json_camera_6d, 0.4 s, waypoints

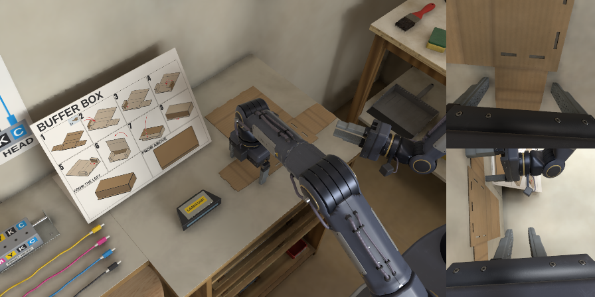R 315 -52 1259, -91 -33 23, 1 -59 -81, 26. L 70 51 1321, -1 60 80, 66 61 -45, 110. Base. Camera 1096, 2 -60 -80
{"right": {"position": [0.315, -0.052, 1.259], "rotation": [-0.407, 0.735, -0.542, 0.011, -0.589, -0.808], "gripper": 0.026}, "left": {"position": [0.070, 0.051, 1.321], "rotation": [0.755, -0.517, 0.403, 0.655, 0.609, -0.447], "gripper": 0.110}, "base": [0.000, 0.000, 0.000]}

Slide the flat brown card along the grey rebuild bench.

{"right": {"position": [0.315, -0.052, 1.259], "rotation": [-0.411, 0.733, -0.542, 0.008, -0.591, -0.806], "gripper": 0.026}, "left": {"position": [0.070, 0.052, 1.322], "rotation": [0.756, -0.519, 0.400, 0.655, 0.611, -0.446], "gripper": 0.083}, "base": [0.000, 0.000, 0.000]}
